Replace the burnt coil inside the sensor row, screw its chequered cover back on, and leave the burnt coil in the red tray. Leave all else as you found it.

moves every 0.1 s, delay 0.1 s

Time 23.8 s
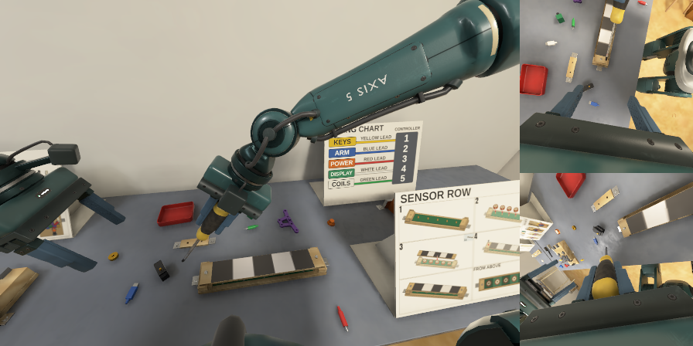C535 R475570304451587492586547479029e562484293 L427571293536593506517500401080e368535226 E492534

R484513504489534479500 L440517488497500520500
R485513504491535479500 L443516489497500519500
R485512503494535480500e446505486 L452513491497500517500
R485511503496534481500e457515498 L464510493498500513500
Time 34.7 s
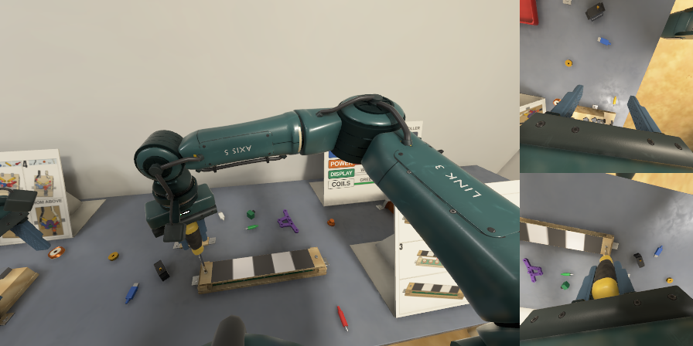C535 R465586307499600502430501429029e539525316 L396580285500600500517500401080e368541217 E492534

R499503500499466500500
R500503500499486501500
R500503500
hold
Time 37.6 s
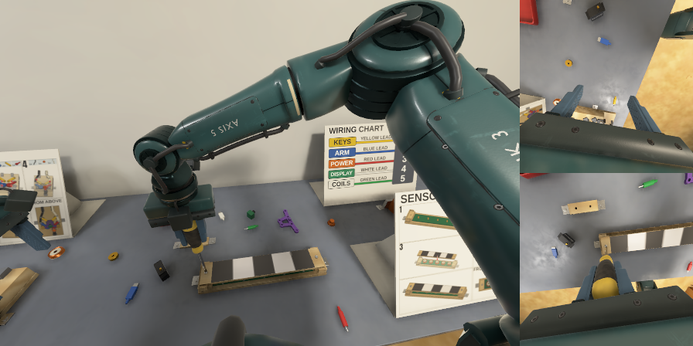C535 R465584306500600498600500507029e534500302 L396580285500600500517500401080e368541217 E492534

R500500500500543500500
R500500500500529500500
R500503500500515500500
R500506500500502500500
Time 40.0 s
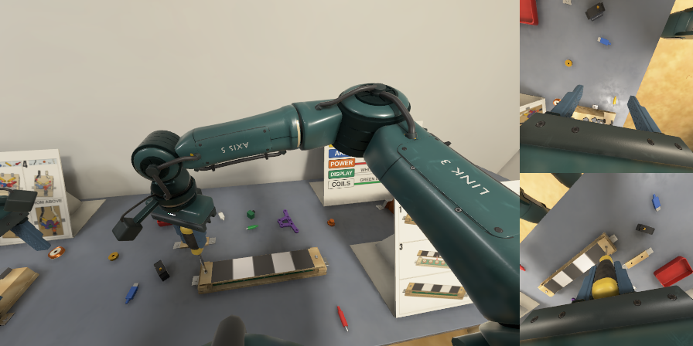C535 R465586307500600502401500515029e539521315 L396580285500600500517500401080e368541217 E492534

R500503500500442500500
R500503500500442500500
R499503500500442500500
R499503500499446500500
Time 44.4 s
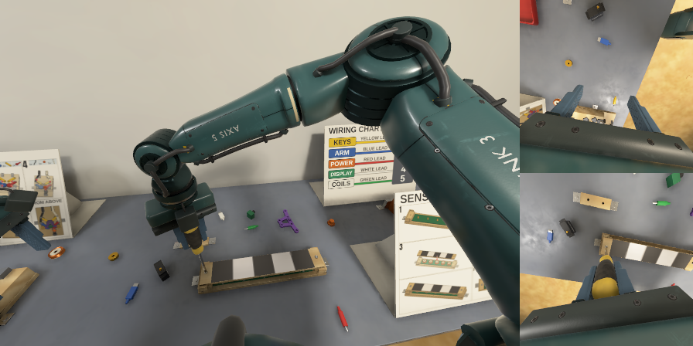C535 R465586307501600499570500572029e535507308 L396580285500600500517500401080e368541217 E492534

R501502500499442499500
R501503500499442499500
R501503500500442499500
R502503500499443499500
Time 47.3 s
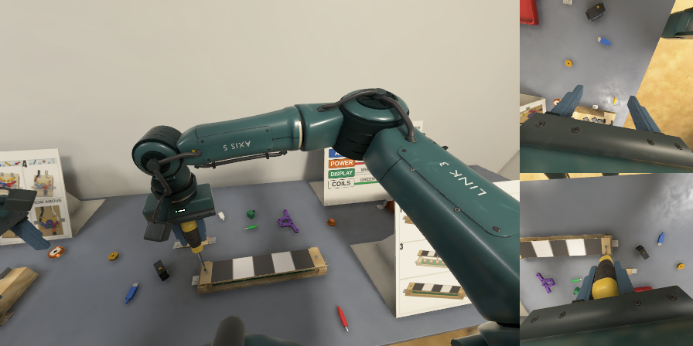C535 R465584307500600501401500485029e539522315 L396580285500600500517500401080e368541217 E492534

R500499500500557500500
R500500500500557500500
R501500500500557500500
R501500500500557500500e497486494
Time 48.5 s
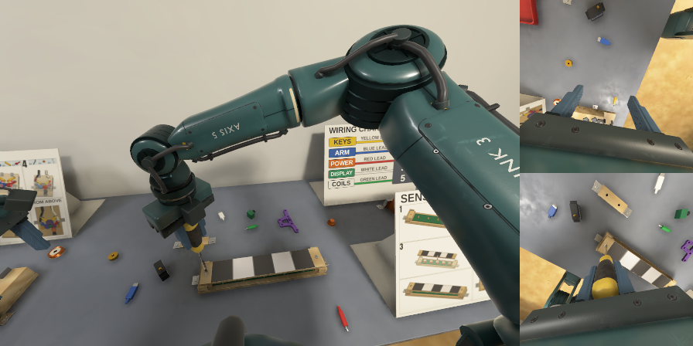C535 R465584306502600498571500571029e535506307 L396580285500600500517500401080e368541217 E492534

R500499500500556500500
R500500500500556500500e494483487
R500500500500555500500
R500499500500543500500
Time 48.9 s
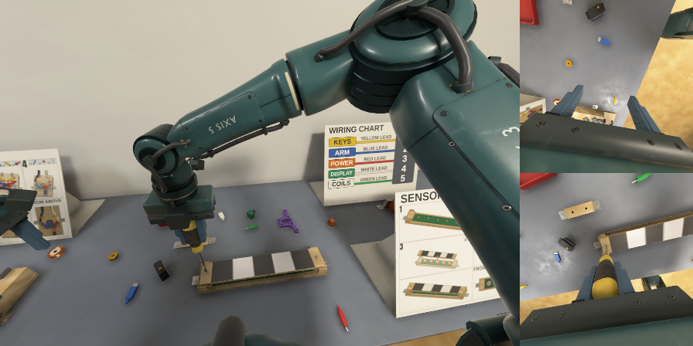C535 R465584306500600498600500496029e533499302 L396580285500600500517500401080e368541217 E492534

R500500500500529500500
R500504500500515500500
R500507500500502500500
R500505500500485500500
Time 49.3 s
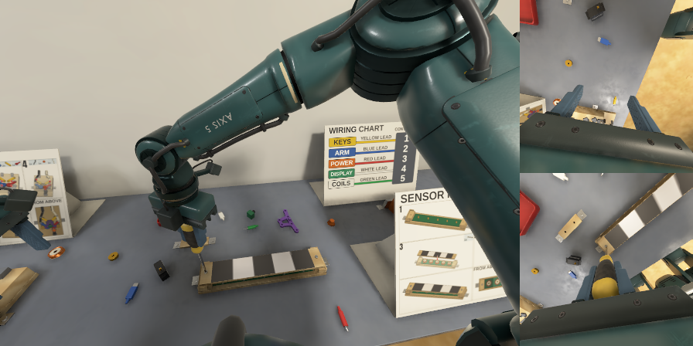C535 R465585307499600498596500470029e532498300 L396580285500600500517500401080e368541217 E492534

R500503499500470500500
R501502499499456499500
R501502500499447499500
R501502500499443500500
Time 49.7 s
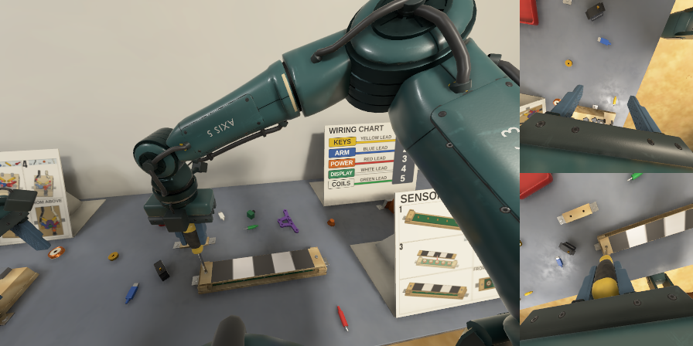C535 R465585306501600499598500518029e533501303 L396580285500600500517500401080e368541217 E492534

R501502500499442500500
R501502500499442499500
R501502500499443499500e503514509
R501503500499443499500
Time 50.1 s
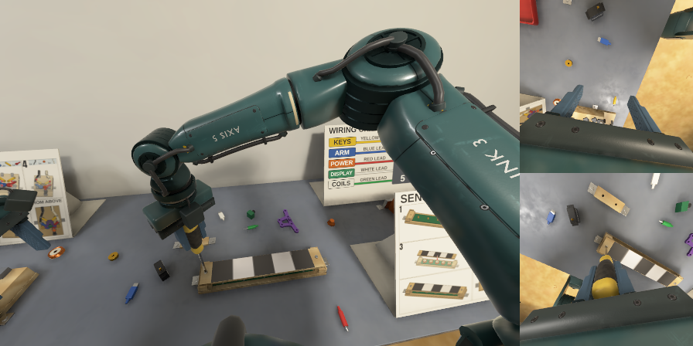C535 R465585307502600499544500590029e536509309 L396580285500600500517500401080e368541217 E492534

R501503500500442499500
R501503500500442499500
R502503501499442500500
R501503501499442500500
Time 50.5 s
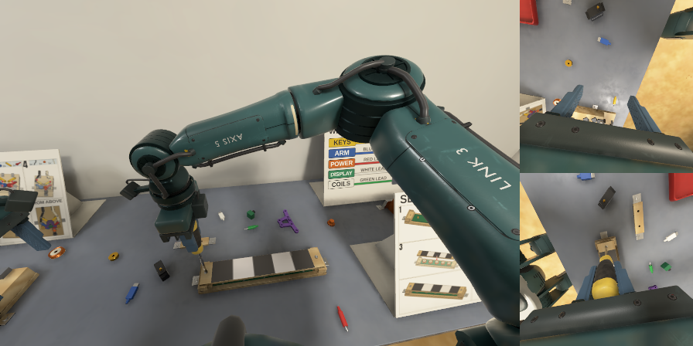C535 R465586307502600501473500596029e536513311 L396580285500600500517500401080e368541217 E492534

R501503500499442499500e503512505
R500503500500443499500
R501503500500443500500
R501503501500442500500
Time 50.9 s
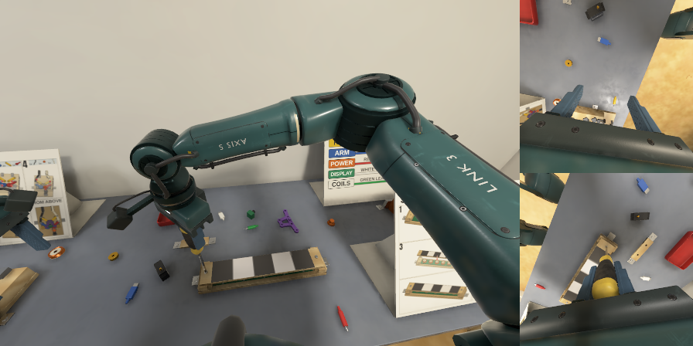C535 R465585307501600502411500545029e538518313 L396580285500600500517500401080e368541218 E492534

R500503501499442500500
R500503501500442499500
R500503500500442500500e502509503
R500503500500442500500
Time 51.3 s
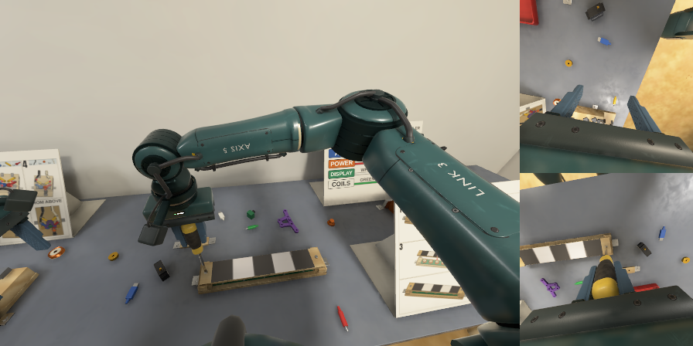C535 R465585307499600502411500455029e539523315 L396580285500600500517500401080e368541218 E492534

R500503500499442500500
R500503500499442500500
R500503500499447500500
R500503500499466500500
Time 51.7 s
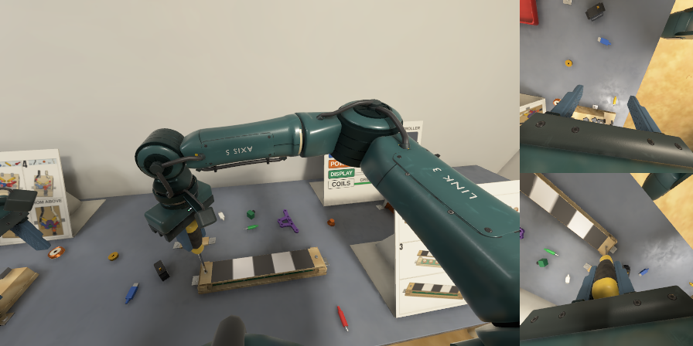C535 R465585307499600501463500407029e540526316 L396580285500600500517500401080e368541217 E492534

R500503500499486500500
hold
hold
R500499499
R500496499499504500500
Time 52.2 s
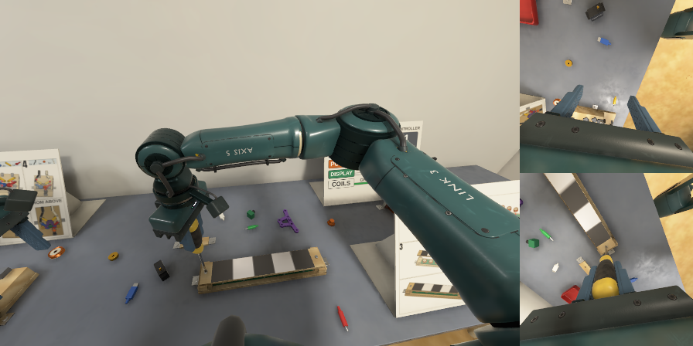C535 R465585307499600501483500401029e540528317 L396580285500600500517500401080e368541217 E492534

R500495500499523500500
R500497500500544500500e500491498
R500499501500554500500
R500500500500556500500
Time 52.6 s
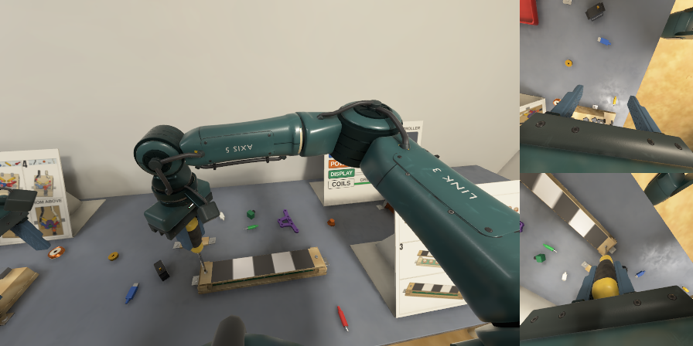C535 R465584307499600501444500417029e540525316 L396580285500600500517500401080e368541217 E492534

R500500501500557500500e498488496
R500500500500557500500
R500499500500557500500
R501499500500557500500
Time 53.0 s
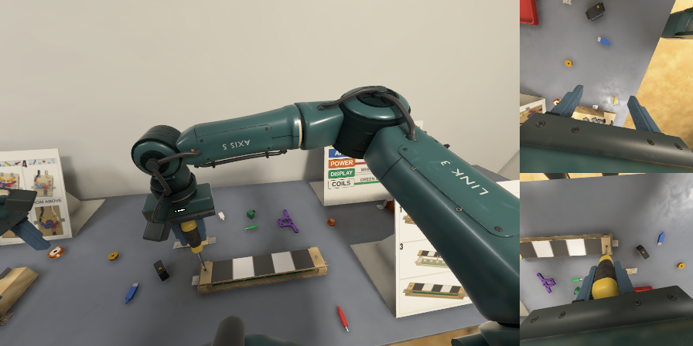C535 R465584307500600501401500486029e539520314 L396580285500600500517500401080e368541217 E492534

R501500501501557500500
R500500500500556500500e497487495
R500500500500556500500
R500499500500557500500
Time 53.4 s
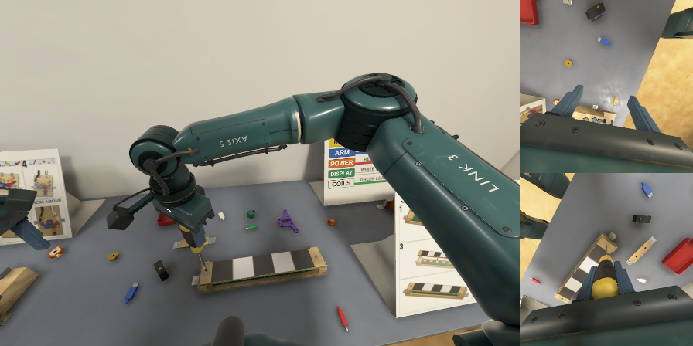C535 R465584307501600501423501564029e538516312 L396580285500600500517500401080e368541217 E492534

R500500500500557500500
R500500500500557500500e497486493
R500500499500556500500
R500499500500556500500
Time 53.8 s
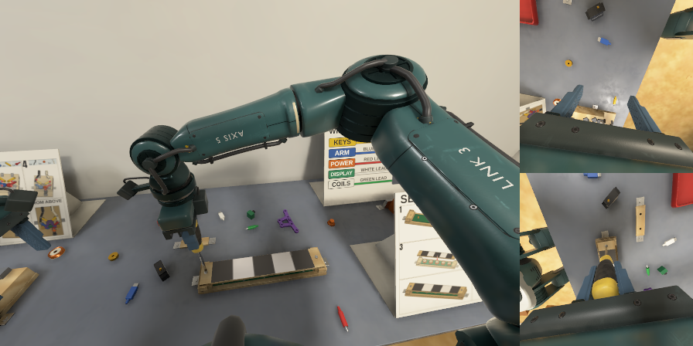C535 R465584307502600499496501600029e536510310 L396580285500600500517500401080e368541217 E492534

R500499500500557500500
R500499500500557499500
R500500500500557499500e495484489
R500500500501557500500
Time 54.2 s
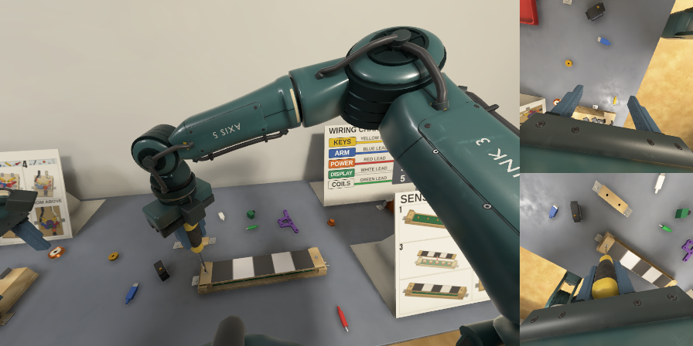C535 R465584306502600498563500578029e535507307 L396580285500600500517500401080e368541217 E492534

R500499500501556500500
R500499500500554500500
R500500500500543500500
R500501500500529500500
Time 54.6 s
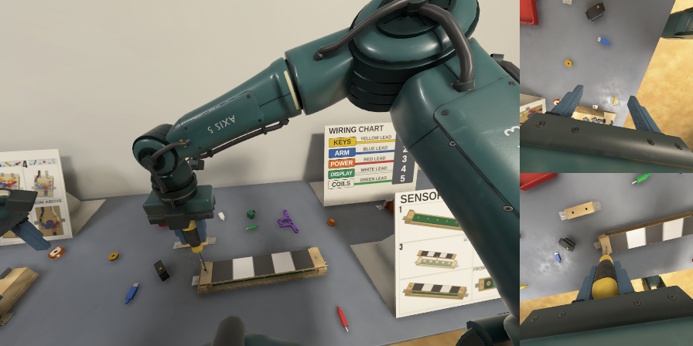C535 R465584307500600498600500507029e533500302 L396580285500600500517500401080e368541217 E492534

R500503500500515500500
R501506500500503500500
R500505499500486500500
R500503499499470499500
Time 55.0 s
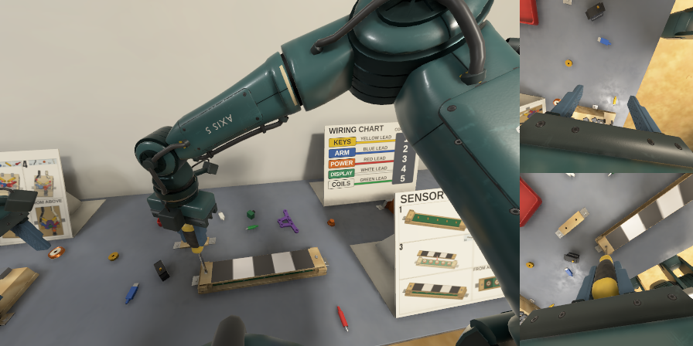C535 R465586307499600498598500482029e533499301 L396580285500600500517500401080e368541217 E492534

R501502500499456499500
R501502500499447500500
R501502500499443500500e505515511
R501502499499442499500
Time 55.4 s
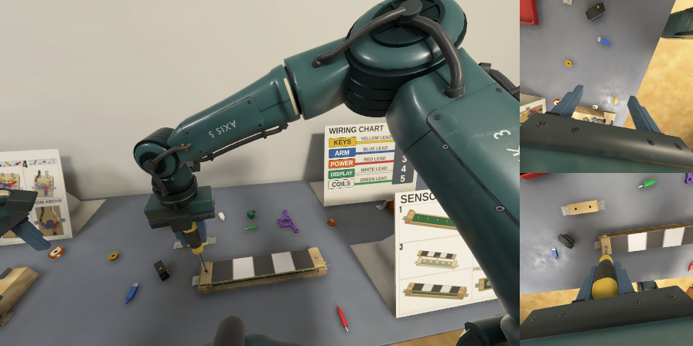C535 R465585307501600499589500546029e534505306 L396580285500600500517500401080e368541217 E492534

R501502499499442499500
R501502500499442499500
R502503500499442500500
R502503500499442500500
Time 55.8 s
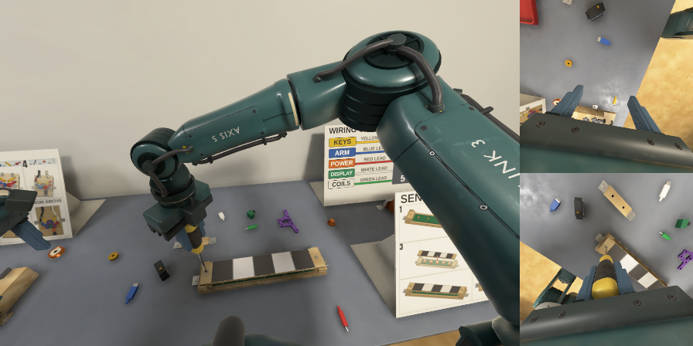C535 R465585307502600500526500597029e536511310 L396580285500600500517500401080e368541217 E492534

R501503500500442499500
R501503500500442499500e501511505
R501503500500442499500
R501503501499442499500
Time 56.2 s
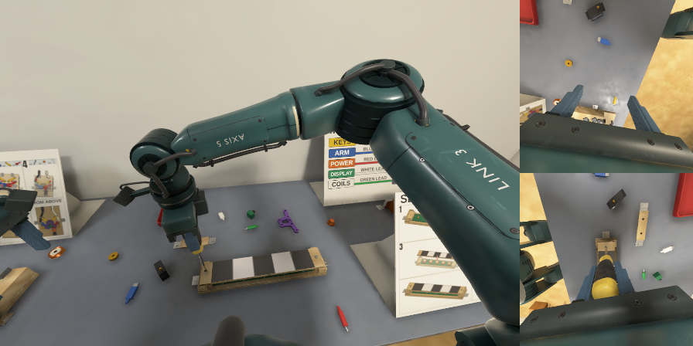C535 R465585307501600501446500584029e538515312 L396580285500600500517500401080e368541218 E492534

R500503501499442499500
R500503501500443499500
R501503500500443500500
R501503500500442500500
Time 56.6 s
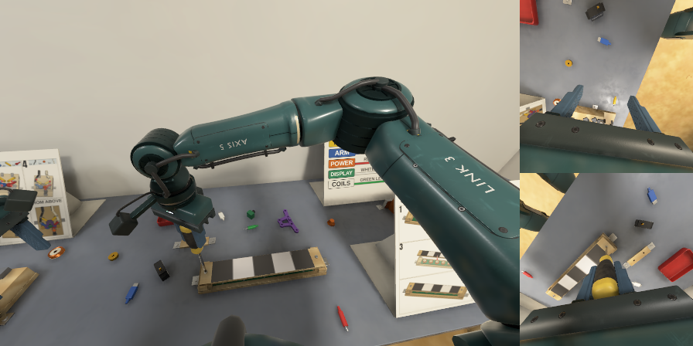C535 R465585307501600502401500517029e539521314 L396580285500600500517500401080e368541218 E492534

R500503500499442500500e503511504
R500503500499442500500
R500503500500442500500
R500503500500442500500
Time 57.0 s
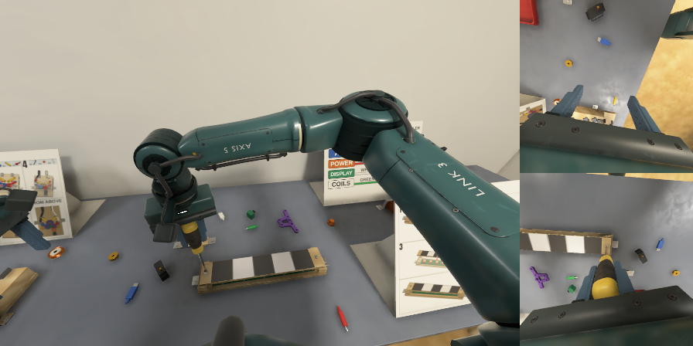C535 R465585307499600501422500438029e540525316 L396580285500600500517500401080e368541218 E492534

R499503500499442500500
R500503500499446500500
R500503499499465500500
hold
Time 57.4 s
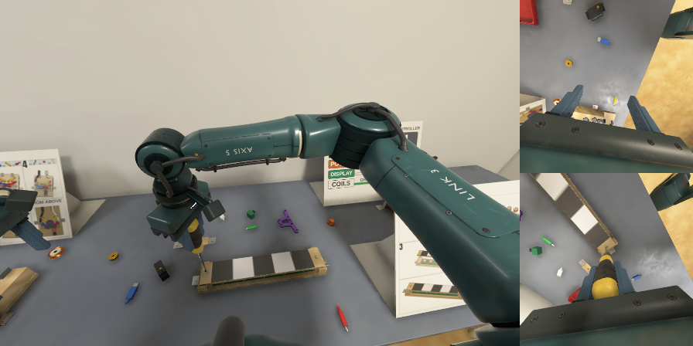C535 R465585307499600500488500401029e540528317 L396580285500600500517500401080e368541217 E492534

hold
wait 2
R500499500
R500496500499503500500
R500495500499522500500e500491498
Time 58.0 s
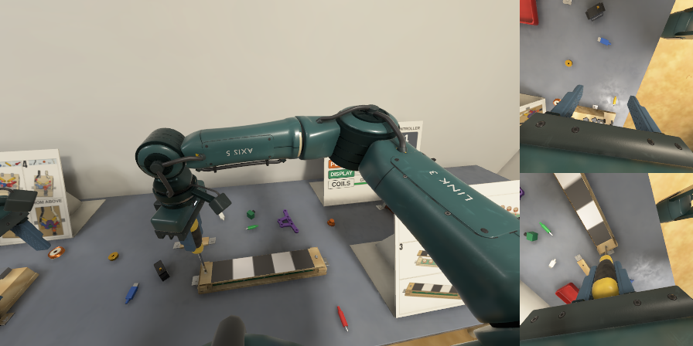C535 R465585307499600500492500400029e540528317 L396580285500600500517500401080e368541217 E492534

R500497500500544500500
R500499500500555500500
R500500500500556500500
R500500501500556500500
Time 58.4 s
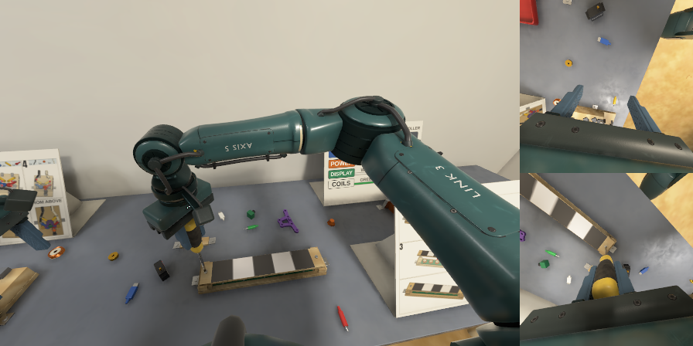C535 R465584307499600500435500424029e540524316 L396580285500600500517500401080e368541217 E492534

R500500500500557500500e498488496
R500500500500557500500
R501499500500557500500
R501499500500557500500
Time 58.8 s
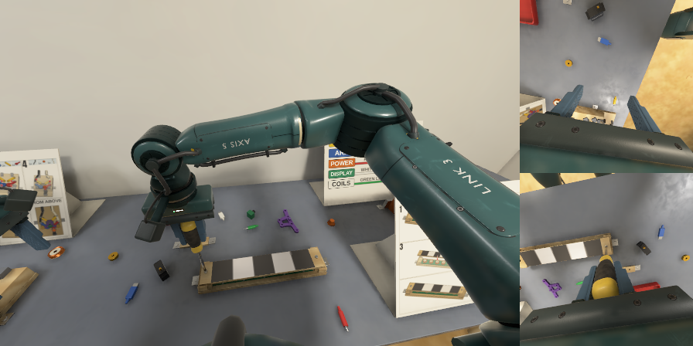C535 R465584307500600501401500487029e539520314 L396580285500600500517500401080e368541217 E492534

R500500500500557500500
R500500500500556499500e496487494
R500500500500556500500
R501499500501557500500
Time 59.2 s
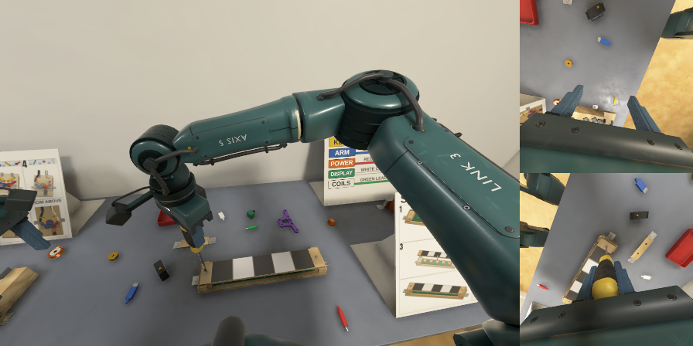C535 R465584307502600501423501564029e538516312 L396580285500600500517500401080e368541217 E492534

R500499500500557500500
R500500500500557500500e496486493
R500500500500556500500
R500499499500556500500
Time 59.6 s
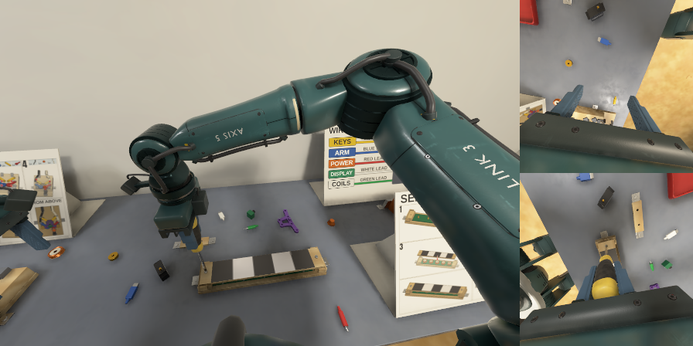C535 R465584307502600500496500600029e537511310 L396580285500600500517500401080e368541217 E492534

R500499500500557500500
R500500500500557499500
R500500500500557499500e494484488
R500499500500557500500
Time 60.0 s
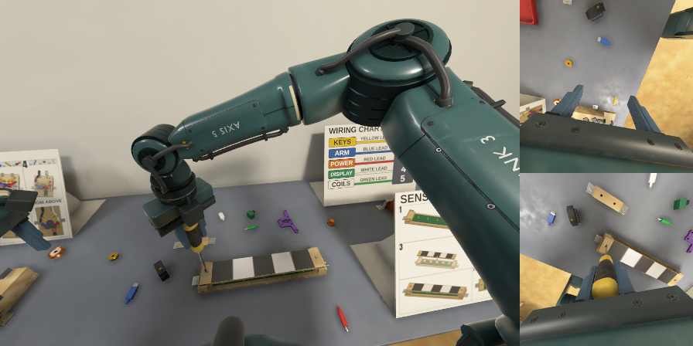C535 R465584306502600498578500562029e534504305 L396580285500600500517500401080e368541217 E492534

R500499500501554500500
R500500500500543500500
R500500500500529500500
R500503500500515500500
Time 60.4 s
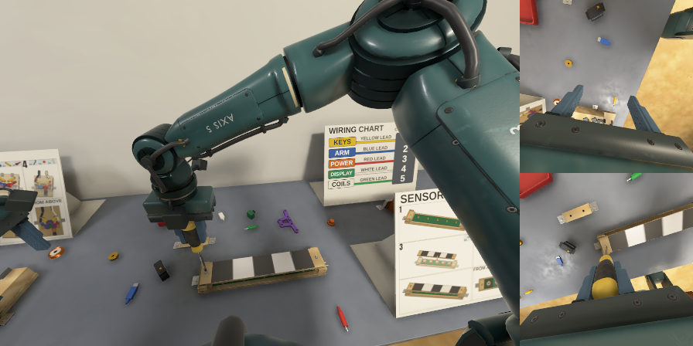C535 R465584307500600498600500497029e533499301 L396580285500600500517500401080e368541217 E492534

R500506500500503500500
R500506500500490500500
R501503499500479499500
R501502499499463499500
